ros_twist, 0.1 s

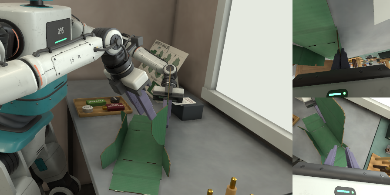R 468 -172 213, 39 41 -82, 74 -68 1, 34. L 532 110 48, 1 -78 -63, 100 0 1, 2. Base. Camera 515 -913 536, -6 93 -35, 99 10 8

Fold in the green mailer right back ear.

right_twist: {linear: {x: 0.040, y: 0.047, z: -0.095}, angular: {x: -0.03, y: -0.03, z: -0.03}}
right_gripper: {position: 0.034}
left_twist: {linear: {x: 0.000, y: 0.000, z: 0.000}, angular: {x: 0.00, y: 0.00, z: 0.00}}
left_gripper: {position: 0.000}
cmd_vel: {linear: {x: 0.000, y: 0.000}, angular: {z: 0.00}}
